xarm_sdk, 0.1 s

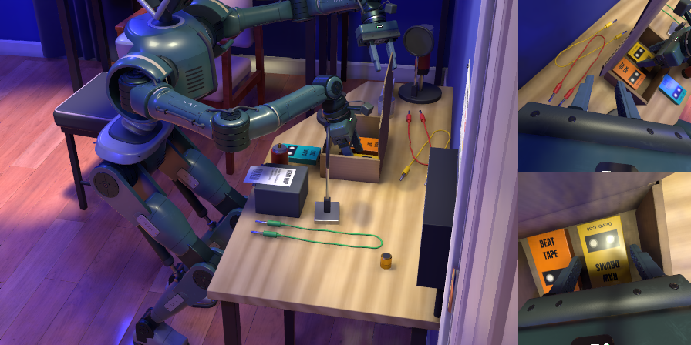R 578 -69 833, 37 4 -93, 8 -100 -1, 79. L 601 169 988, 39 -57 -73, -82 -57 1, 36. Base. Camera 924 -1704 1848, -30 79 -54, 94 33 -4
right.set_servo_cartesian([578.0, -69.1, 833.0, -179.3, -21.9, 4.6])
right.set_gripper_position(613)
left.set_servo_cartesian([601.1, 168.6, 987.9, 179.1, -43.4, -54.5])
left.set_gripper_position(276)
base.move(0.0, 0.0, 0.0)

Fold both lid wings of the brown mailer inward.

right.set_servo_cartesian([574.8, -71.4, 878.2, -179.3, -21.9, 5.6])
left.set_servo_cartesian([600.9, 168.7, 988.1, 179.1, -43.4, -54.6])
base.move(-0.1, 0.0, 0.0)
